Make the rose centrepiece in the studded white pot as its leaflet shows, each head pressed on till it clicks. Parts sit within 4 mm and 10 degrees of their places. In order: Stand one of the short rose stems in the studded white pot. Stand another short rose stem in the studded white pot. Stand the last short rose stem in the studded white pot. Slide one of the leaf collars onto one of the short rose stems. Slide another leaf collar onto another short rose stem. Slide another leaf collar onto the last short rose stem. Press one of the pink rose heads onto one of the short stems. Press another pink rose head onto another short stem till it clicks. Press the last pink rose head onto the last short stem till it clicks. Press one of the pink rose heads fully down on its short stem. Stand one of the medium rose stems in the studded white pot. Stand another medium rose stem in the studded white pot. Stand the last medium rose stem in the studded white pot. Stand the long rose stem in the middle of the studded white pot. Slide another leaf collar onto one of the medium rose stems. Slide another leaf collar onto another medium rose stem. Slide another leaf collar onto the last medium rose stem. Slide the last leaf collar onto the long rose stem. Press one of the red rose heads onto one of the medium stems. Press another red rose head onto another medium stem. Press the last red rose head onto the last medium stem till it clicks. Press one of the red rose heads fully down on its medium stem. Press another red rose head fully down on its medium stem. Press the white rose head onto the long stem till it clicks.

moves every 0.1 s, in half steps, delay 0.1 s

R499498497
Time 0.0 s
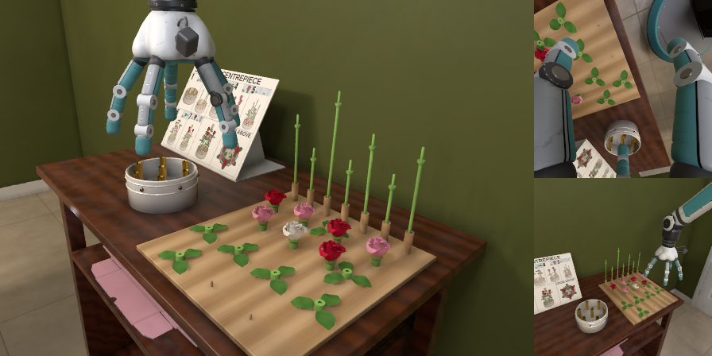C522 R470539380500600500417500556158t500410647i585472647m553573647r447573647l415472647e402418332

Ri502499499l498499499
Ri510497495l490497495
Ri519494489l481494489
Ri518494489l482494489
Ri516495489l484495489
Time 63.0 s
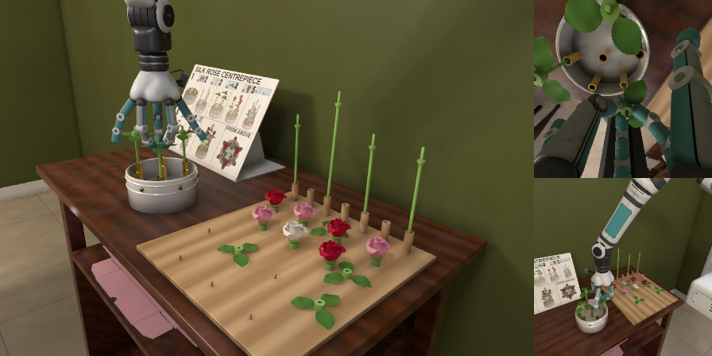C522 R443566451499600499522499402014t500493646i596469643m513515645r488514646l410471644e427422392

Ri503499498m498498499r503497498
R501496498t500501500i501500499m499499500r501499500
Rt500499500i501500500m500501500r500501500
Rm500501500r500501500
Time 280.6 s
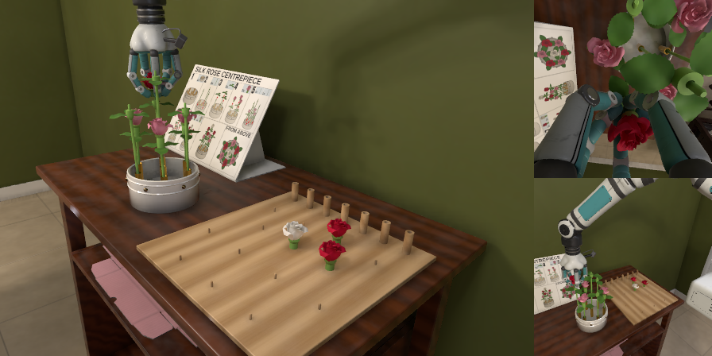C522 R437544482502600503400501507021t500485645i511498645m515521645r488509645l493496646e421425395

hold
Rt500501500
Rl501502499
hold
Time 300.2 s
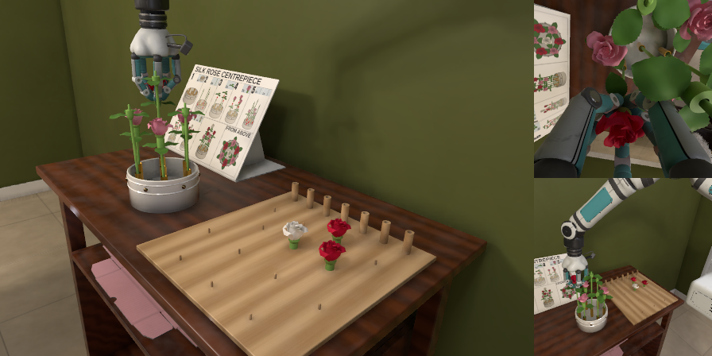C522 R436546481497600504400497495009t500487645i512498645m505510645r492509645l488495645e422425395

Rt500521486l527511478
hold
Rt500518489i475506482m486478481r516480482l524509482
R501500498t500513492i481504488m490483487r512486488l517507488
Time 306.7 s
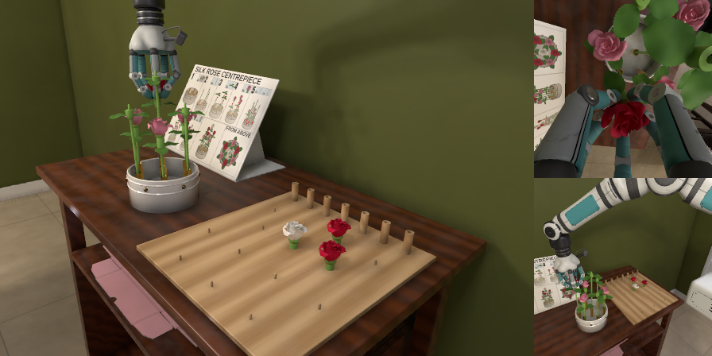C522 R435546484503599489400503500013t500484646i518494646m509513646r493509645l489497645e420436401

R501496494508500502500t500508497i488504495m494491495r504495496l508502495
R500496491510500502500t500506497i491503496m497492496r503497497l507501496
R500498491510500502500m497493497r503497498
R502500492508500502500
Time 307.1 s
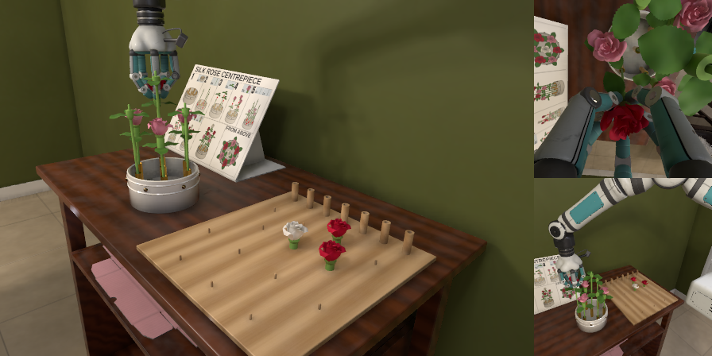C522 R435546483502600494400502500012t500485646i517495646m508513645r493509644l489497645e420432400

R501498494
R501498494
R501500494
R500498496502500501500
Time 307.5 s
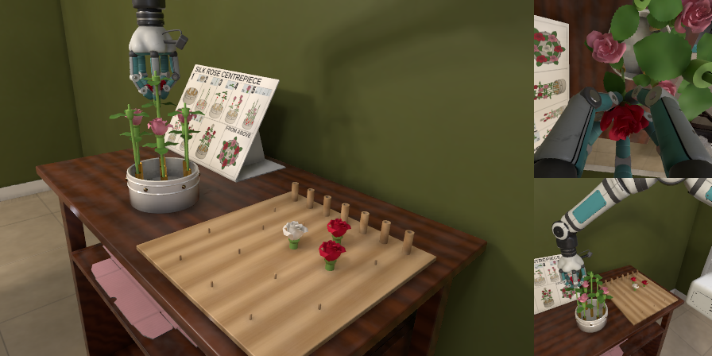C522 R436546482502600497400502500012t500485646i516495646m508513646r493509645l489497645e420430398

R500498496
hold
hold
hold
R503498495504500502500
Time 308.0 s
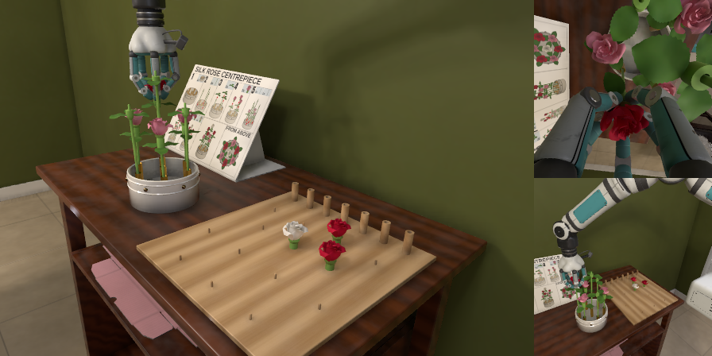C522 R436546482501600497400501500012t500485646i516495646m508513646r493509645l489497645e420429398

R506496492507500503500
R505496494510500502500
R502496496512500499500
hold
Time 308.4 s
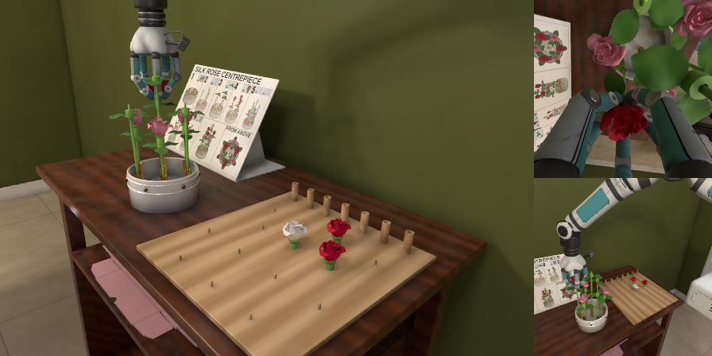C522 R437546482500600501400500500012t500485646i516495646m508512646r493509645l489497645e421427396

hold
hold
hold
R502498496503508499500t499505498i492503496m498496498r501497498l505499498
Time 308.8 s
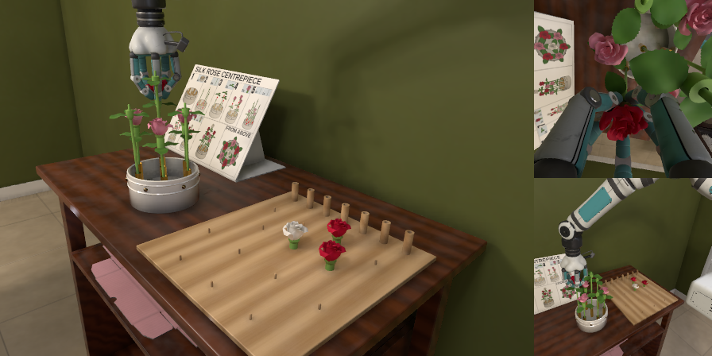C522 R436546482501600504400501500011t500485646i516495646m508512645r493509645l489497645e421426396

R502498496503516499500t499504498i494503497m499497499r500499499l503499499
R501500498502518501500t499503499i495502498m500498500l502499499
R501504498497516501500r501499499
R501504498489510499500i496500499r501499500
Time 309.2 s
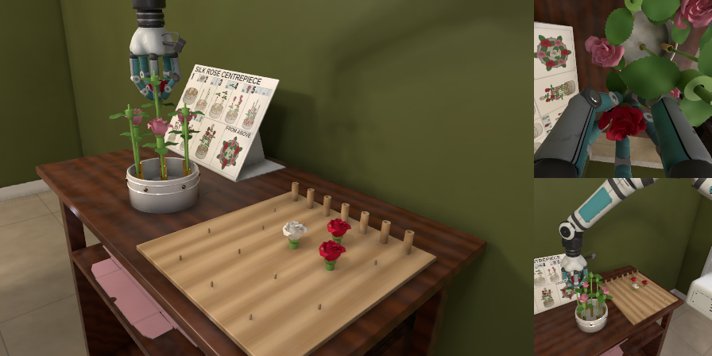C522 R437546482502600505401501511013t500485646i516496646m507513646r492510645l488497646e421425396

R498504499482504500500t500502499i497500499m501498499r501500500l502500499
R498502499487500500500r500501500l501500499
Ri498500499m501499499
R500500496498500499500t500501500m500499500r499500500
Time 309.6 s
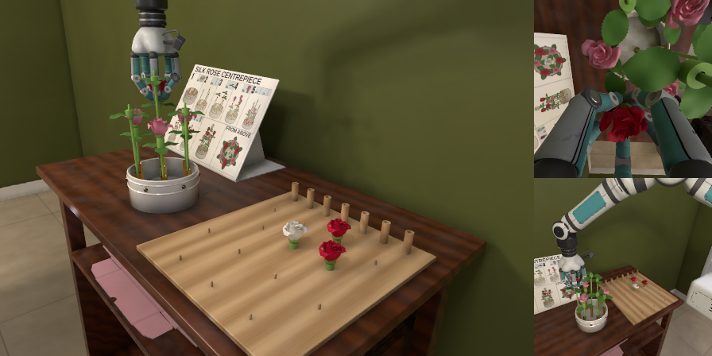C522 R437546482502600495401502514013t500486646i516496646m508513646r492511645l488497645e421431399

Ri498499500l500500501
R500500496i499499500
hold
R500500496l501500499
R501500494
hold
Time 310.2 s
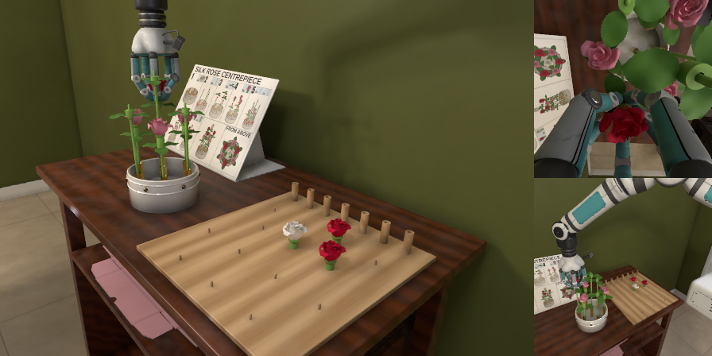C522 R437547482502600495401503514014t500486647i516495646m508513646r491511646l488496646e421431399

hold
Rt500500499
hold
Rt499500500
Rm500499500
Ri501500500m500501500l499500500
Rt500499500m501501500r499501500
Ri501500500m501501500l499500500
Rt500498500i502499500m501501500r499502500l498499500
Rt500498500m501501500l497499500
Rt500498500i501500500r499502501
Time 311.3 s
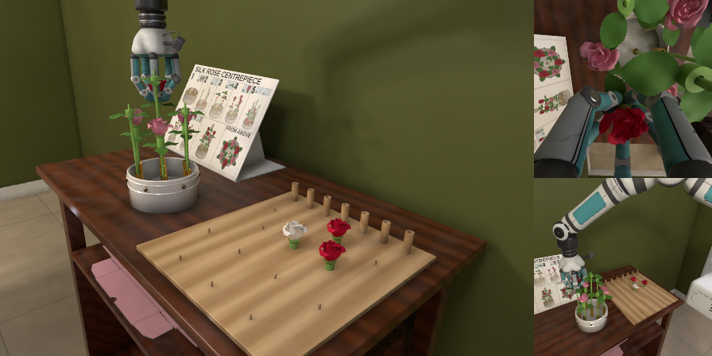C522 R437547482502600495401503514017t500484646i517495646m509514646r490512645l486496646e421431399

R501496498496500500500t500497500i502499500m502502500r498503501l496498501
R500494500484500497500t500494500i505498500m504504500r496506501l493497501
R499494502478500494500t500491500i508497500m506507500r495508500l491497500
R498496504483500494500t500489500i510497500m507508500r494509500l489497500
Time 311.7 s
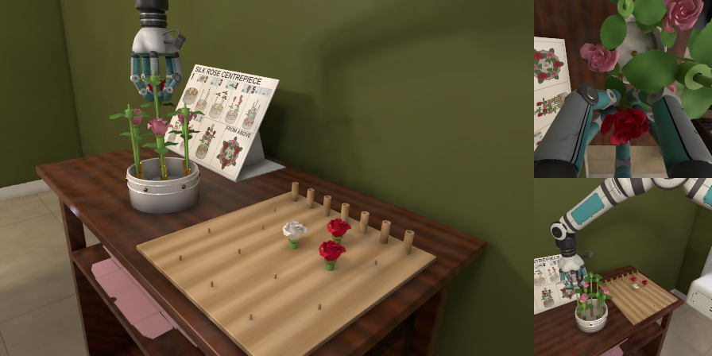C522 R437546482503599489401504514024t500480646i519494646m511516646r488515646l482494646e421434400

R496496503489500495500t500489500i511497500m507509500r493510500l489496500
R496496503495500497500t500489500i511496500m507510500r493510500l488496500
R496496505t500489500i511496500m507510500r493510500l488496500
R497498505496500500500t500489500i511496500m507510500r493510500l488496500
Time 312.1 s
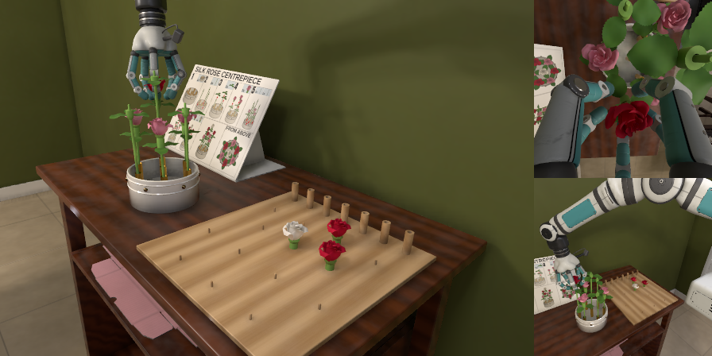C522 R437546483506598480401509513050t500466646i531490646m519526646r481526646l469490646e419442404

R497496505494500499500t500490500i510497500m506509500r493509500l490497500
R498498504495500497500
R500494500496500498500
R502486496
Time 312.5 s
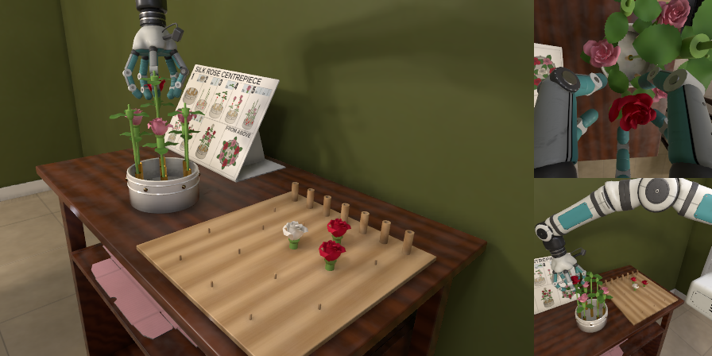C522 R436546485507597476401510513076t500454647i543486646m526537646r473537646l457486646e419447405

R503474495
R500466496
R499460497502500501500
R496458498504500502500
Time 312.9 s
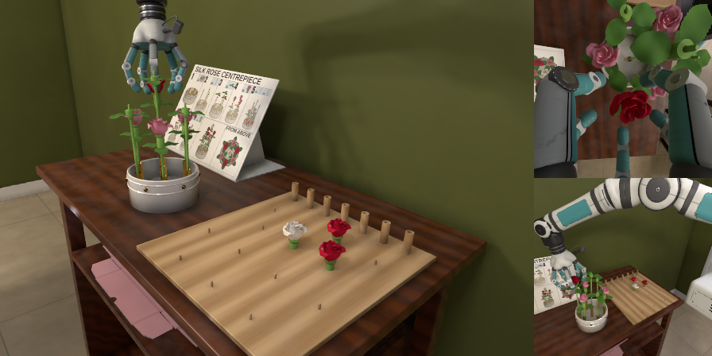C522 R436541485507597475401510513078t500453647i544486646m527538646r472538646l456486646e419445405

R497460496504500500500
R497468496
R499478497502500501500
hold
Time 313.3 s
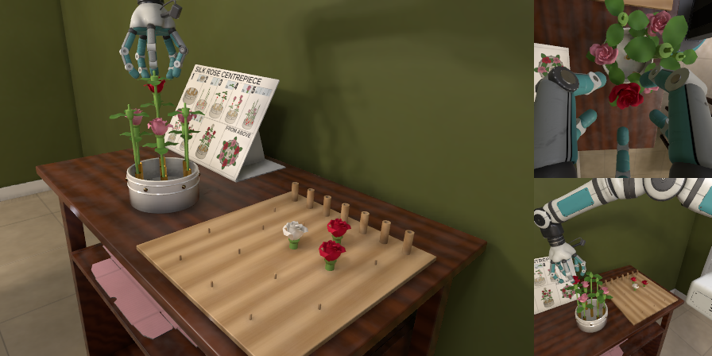C522 R436534485507597477401510513078t500453647i544486646m527538646r472538646l456486646e418439403

hold
hold
hold
R503478493501504498500t500503500i498501500m499498500r502498500l502501500
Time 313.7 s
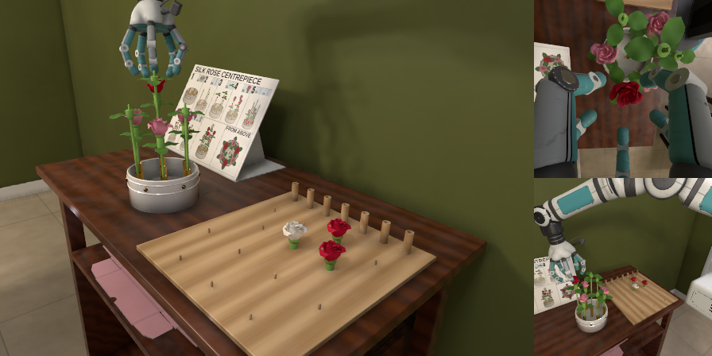C522 R436533485506597478401509513078t500453647i544486646m527538646r472538646l456486646e419439403

R512458484501510498500t500504499i495502499m497495499r503496499l505502499
R532452464504526495500t500515496i480506494m488483494r512483494l520506494
R553460443506544492500t500501500i499500500m500499500r501499500l501500500
R566474429507556490500r498503502
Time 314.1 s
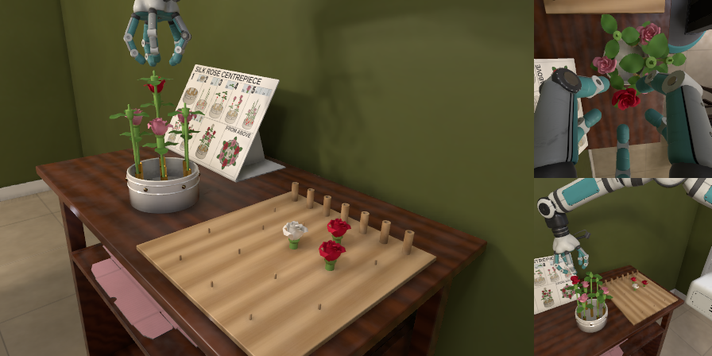C522 R443524478506598480406512533055t500463644i533489643m520528644r479528643l467489643e422427396

R572490426508562488500i509497503l491497503
R575500425508564488500
R575508425510564489500
R576512423509564491500
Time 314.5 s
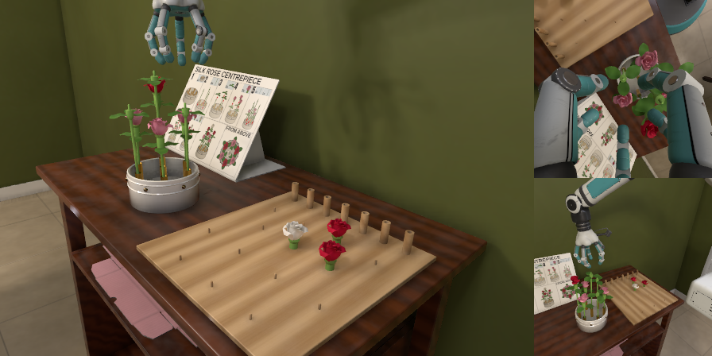C522 R457524464505598483430516569071t500457646i541487646m526535646r475535647l459487646e427417389

R576514423507564490500
R573516424506564492500
R573518424508564493500
R576518423508564493500
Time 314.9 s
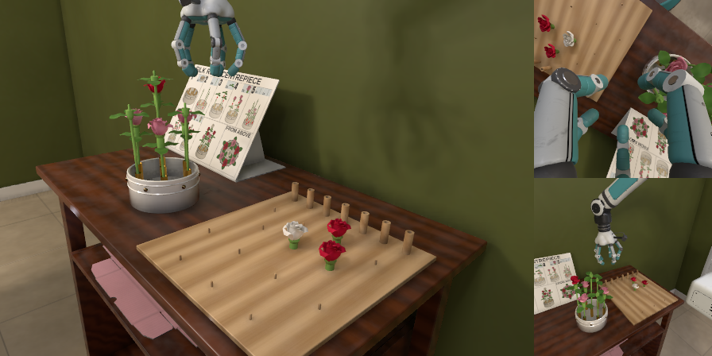C522 R474528448504599487473514595071t500457646i541486646m526535646r475535647l459487646e434410380

R576518423506564492500
R575518425505564494500
R573518424507564494500
R573518424507564494500
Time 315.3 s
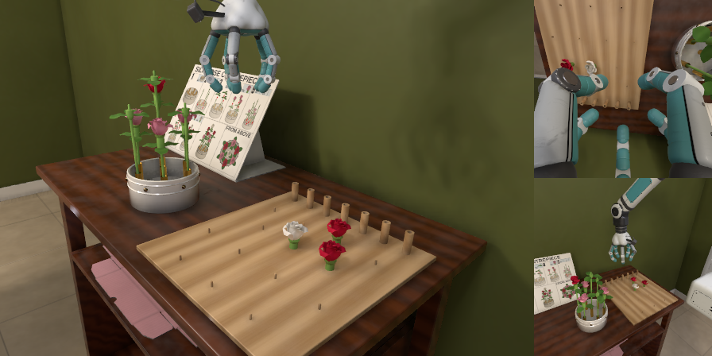C522 R491532432503599490523509597071t500457646i541486646m526535646r475535647l459487646e442408372

R575518425506564496500
R575524425506566496500
R576532423506566496500
R573546424505564498500
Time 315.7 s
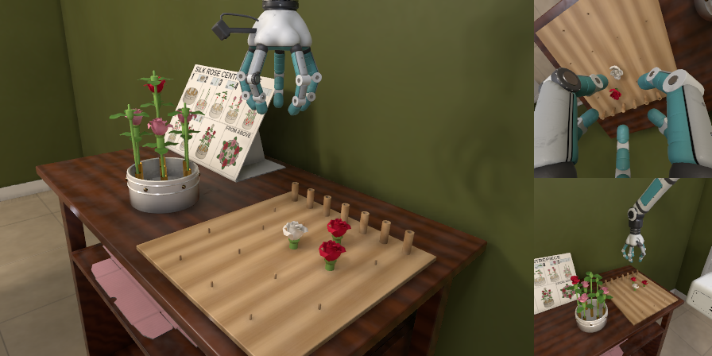C522 R508538415502600494567503574071t500457646i541486646m526535646r475535647l459487646e451408365

R572560426505562498500
R567576432505558498500
R559590439505550498500
R544604452503540499500
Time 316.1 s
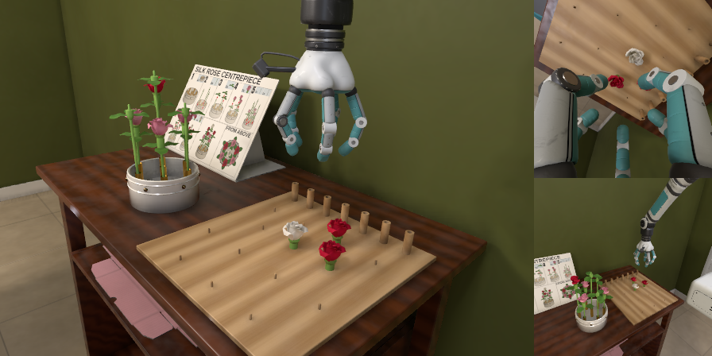C522 R523553400500600498593501536071t500457646i541486646m526535646r475535647l459487646e463415361

R534610465503530499500
R521608479503518499500
R510598487501508498500
R503574495501504498500
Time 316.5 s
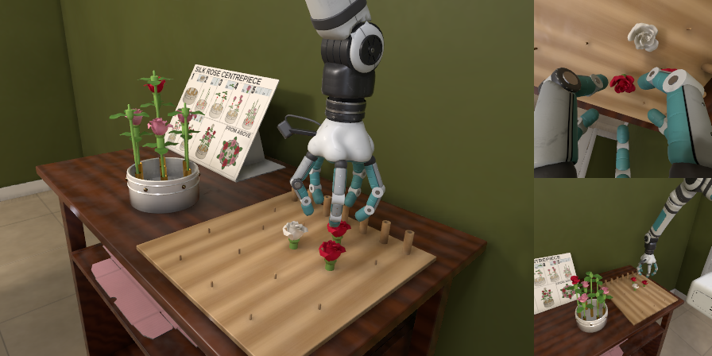C522 R530580393499600499599501515071t500457646i541486646m526535646r475535647l459487646e477436362

R499548497
R498522499
R498504499
R498498499
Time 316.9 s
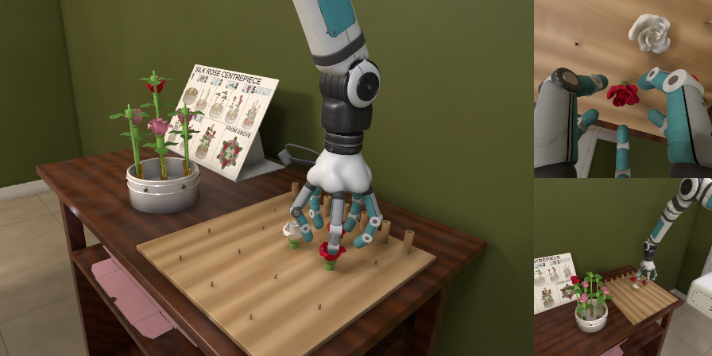C522 R531587393500600499599500515071t500457646i541486646m526535646r475535647l459487646e479441363

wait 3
R498498499
hold
R498498499
hold
hold
R498516499t500503500i497501500m498498500r502497500l503501500
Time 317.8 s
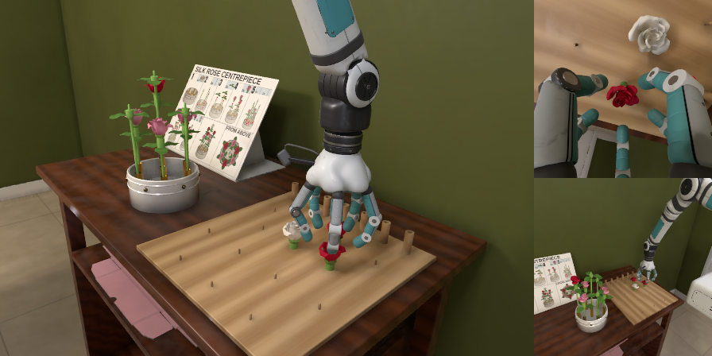C522 R530587393500600499599500515071t500457646i541486646m526535646r475535647l459487646e479441363

R500534500t500506500i494502500m496495500r504494500l506502500
R501546498t500509500i491503500m494493500r506492500l509503500
R499550497t500510500i489504500m494491500r507491500l511503500
R499544497t500511500i489504500m494491500r507491500l511504500
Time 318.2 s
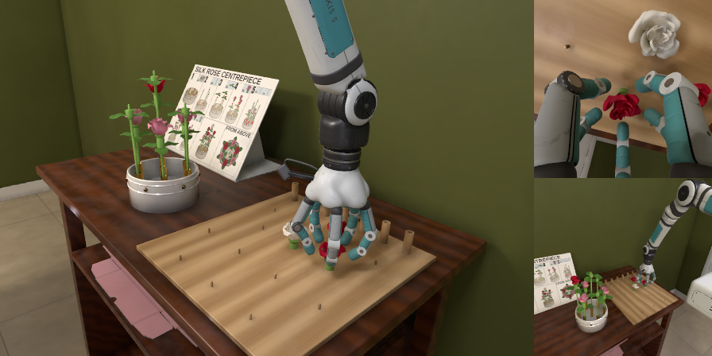C522 R530595394500600499599500515057t500464646i535489646m522530646r479529647l465489646e481447364

R498532499t500511500i489504500m493491500r507490500l511504500
R498516499t500511500i489503500m493491500r507490500l511504500
R498504499t500511500i489503500m493491500r507490500l511504500
Rt500511500i488504500m493491500r507490499l512504500
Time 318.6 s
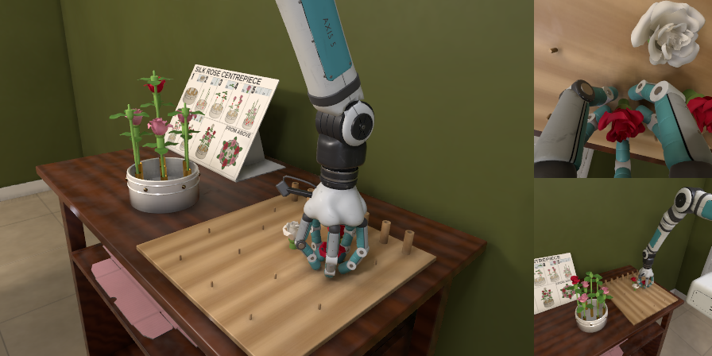C522 R530601394500600499599500515027t500479647i521493647m513518647r488516647l480494647e482453365

Rt500505500i495502499m493491500r504495499l506502499
Rt500505500i494502499m497496500r503496499l506502499
Rt500501500i498501499m499499499r501499499l502500499
Rt500512493i482506489m490486489r511485489l518505489
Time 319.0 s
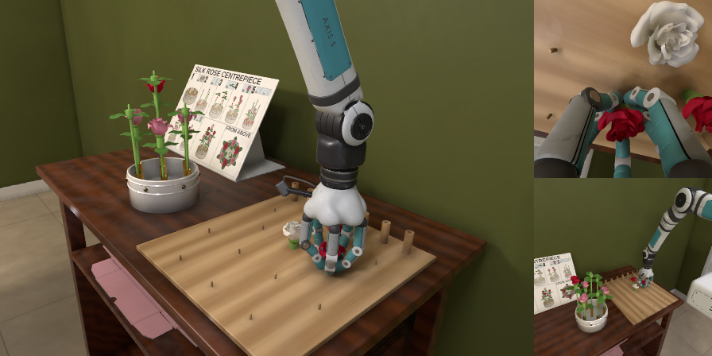C522 R530601394500600499599500515014t500486647i514495647m509513647r491512647l486496647e482453365

Rt500523484i469510475m481474475r520473475l531510475
Rt500527479i464512467m478470467r523469466l536512467
Ri464512467m478470467r523469466l536512467
Rt500527479i463512465m478469466r523468464l537512465
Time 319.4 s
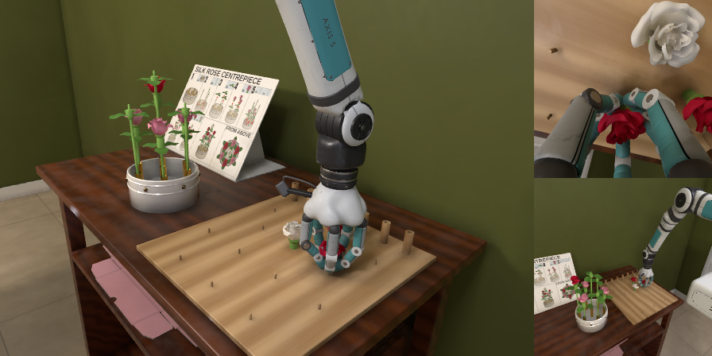C522 R530601394500600499599500515009t500488645i512496645m507511645r493510645l489497645e482453365

Rm478469465r523468463
R501496498t500527479i463512464l537512464
R501484498r524468463
R498470499
R493456501
